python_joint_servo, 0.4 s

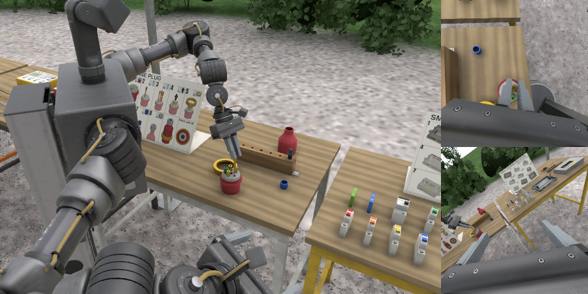R joints 109 129 -74 116 -63 38 -93, 279 -586 1196, 81 40 -42, 33 -91 -25, 110. L joints 103 17 -103 120 -53 -10 -56, 456 -8 1026, 17 -43 -88, -93 -37 0, 12. Torso joints 772. Base. Camera 67 -942 1684, 29 80 -53, 94 -34 0
right.servo_j([1.904, 2.251, -1.293, 2.021, -1.101, 0.670, -1.617])
right.gripper.move(0.110)
left.servo_j([1.799, 0.296, -1.799, 2.102, -0.921, -0.168, -0.978])
left.gripper.move(0.012)
torso.move(0.772)
base.move(0.000, 0.000, 0.000)

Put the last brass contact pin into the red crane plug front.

right.servo_j([1.904, 2.249, -1.292, 2.022, -1.102, 0.669, -1.614])
left.servo_j([1.723, 0.290, -1.858, 2.084, -0.871, -0.260, -1.040])
left.gripper.move(0.009)
